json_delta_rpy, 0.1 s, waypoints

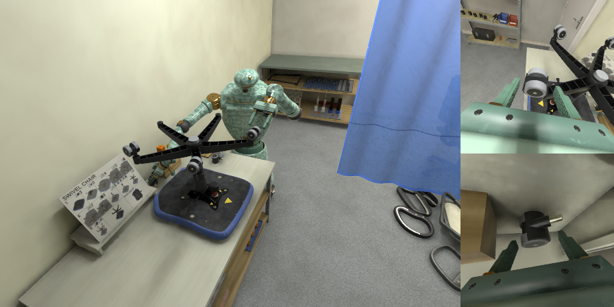R 694 -573 693, 14 -69 -71, 98 19 1, 81. L 777 128 1160, 79 -35 -50, -41 -91 0, 68. Base. Camera 1868 201 1745, -81 -16 -57, -16 99 -5

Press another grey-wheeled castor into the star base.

{"right": {"grip": 0.21}, "left": {"position": {"x": -0.1, "y": -0.3, "z": -0.5}, "rotation": {"roll": 0.5, "pitch": -0.3, "yaw": -0.3}}, "base": {"forward": 0.2, "left": 0.0, "turn_left": 0.0}}
